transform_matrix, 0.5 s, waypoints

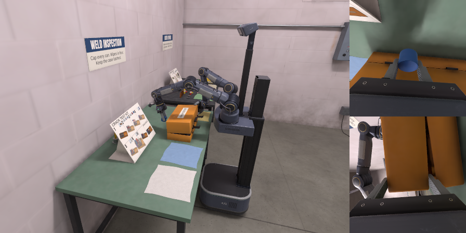R 359 -69 125, 35 94 -3, -10 0 -100, 95. L 585 175 112, -34 2 -94, -1 -100 -2, 43. Base. Camera 148 1643 804, 21 -89 -40, -97 -24 2
right matrix: 0.931 -0.096 0.353 0.359 -0.354 0.002 0.935 -0.069 -0.090 -0.995 -0.032 0.125; gripper: 0.095
left matrix: 0.941 -0.013 -0.338 0.585 -0.005 -1.000 0.025 0.175 -0.338 -0.022 -0.941 0.112; gripper: 0.043
base: 0.000 0.000 0.000

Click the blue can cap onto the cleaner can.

right matrix: 0.929 -0.104 0.356 0.361 -0.358 -0.001 0.934 -0.070 -0.097 -0.995 -0.038 0.124; gripper: 0.092
left matrix: 0.969 0.066 -0.237 0.576 0.068 -0.998 0.000 0.201 -0.236 -0.016 -0.972 0.172; gripper: 0.042
